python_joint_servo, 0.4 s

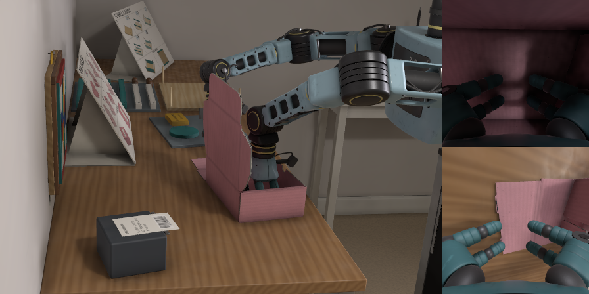R joints 77 50 -88 80 -79 75 106, 523 -236 31, -6 31 -95, -18 93 31, 34, tips 19 -26 111, 19 24 112, -19 24 112, -19 -24 112. L joints 101 15 -126 88 -76 58 167, 471 55 -4, 0 0 -100, -18 98 0, 33, tips 19 25 110, 19 -24 109, -19 -24 109, -19 25 110. Torso joints 667. Base. Camera 814 1454 661, -16 -93 -34, -99 15 6
right.servo_j([1.351, 0.875, -1.543, 1.391, -1.376, 1.315, 1.843])
right.gripper.move(0.034)
right.move_thumb(0.019, -0.026, 0.111)
right.move_index(0.019, 0.024, 0.112)
right.move_middle(-0.019, 0.024, 0.112)
right.move_ring(-0.019, -0.024, 0.112)
left.servo_j([1.767, 0.255, -2.198, 1.539, -1.327, 1.014, 2.909])
left.gripper.move(0.033)
left.move_thumb(0.019, 0.025, 0.110)
left.move_index(0.019, -0.024, 0.109)
left.move_middle(-0.019, -0.024, 0.109)
left.move_ring(-0.019, 0.025, 0.110)
torso.move(0.667)
base.move(0.000, 0.000, 0.000)

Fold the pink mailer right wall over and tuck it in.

right.servo_j([1.335, 0.868, -1.546, 1.359, -1.378, 1.304, 1.815])
right.gripper.move(0.039)
right.move_thumb(0.019, -0.028, 0.112)
right.move_index(0.019, 0.027, 0.111)
right.move_middle(-0.019, 0.027, 0.111)
right.move_ring(-0.019, -0.027, 0.111)
left.servo_j([1.750, 0.249, -2.205, 1.527, -1.333, 1.003, 2.906])
left.gripper.move(0.040)
left.move_thumb(0.019, 0.028, 0.112)
left.move_index(0.019, -0.029, 0.112)
left.move_middle(-0.019, -0.028, 0.112)
left.move_ring(-0.019, 0.027, 0.112)
